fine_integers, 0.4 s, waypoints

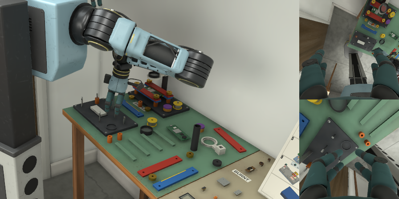R 269 -142 107, -6 14 -99, -91 -41 0, 28, tips 19 -22 131, 19 22 131, -19 22 131, -19 -22 131. L 397 107 439, 0 0 -100, 0 -100 0, 112, tips 19 66 131, 19 -66 131, -19 -66 131, -19 66 131. Base. Camera -737 -825 759, 79 42 -45, 50 -86 8
26874,-14223,10692,-25609,16608,1933,2781,1861,-2204,13112,1857,2197,13097,-1857,2193,13107,-1857,-2184,13076,39728,10669,43868,31408,15,-31,11170,1856,6611,13104,1857,-6606,13105,-1857,-6606,13105,-1857,6615,13101,0,0,0

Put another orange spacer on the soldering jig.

19556,-16457,6004,-28111,11622,3076,2818,1861,-2210,13108,1857,2185,13102,-1857,2182,13111,-1857,-2218,13083,39733,10682,43868,31413,15,-32,11170,1856,6611,13104,1857,-6606,13105,-1857,-6606,13105,-1857,6615,13101,1,3,1
